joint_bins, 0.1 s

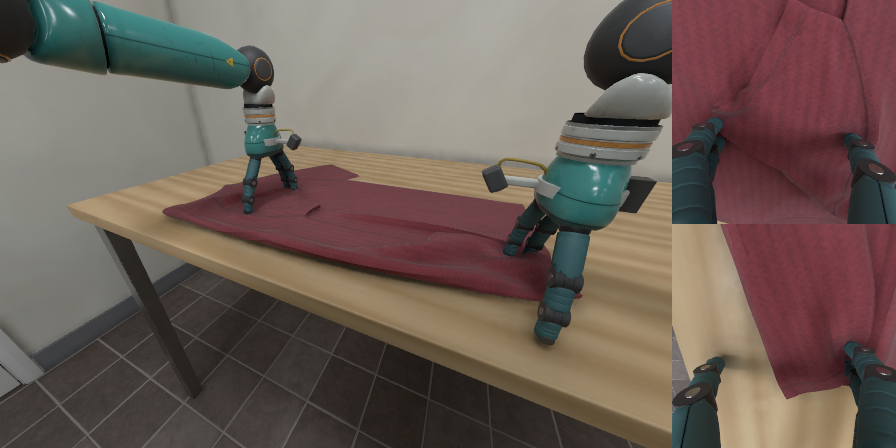R joints 91 42 -79 92 83 -80 69, 491 -77 19, 0 0 -100, 100 1 0, 126, tips 0 -75 146, 12 73 147, -12 73 147. L joints 73 62 -56 65 -98 83 -161, 580 389 19, 1 -1 -100, -100 -1 -1, 126, tips 0 75 146, 12 -74 147, -12 -74 147. Torso joints 448. Base. Head 26 29. Camera 187 39 217, 79 38 -48, 43 -90 0

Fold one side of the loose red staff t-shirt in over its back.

129 129 128 129 129 127 128 255 128 128 128 128 128 128 128 128 128 128 128 128 128 128 128 128 254 128 128 128 128 128 128 128 128 128 128 128 128 128 128 128
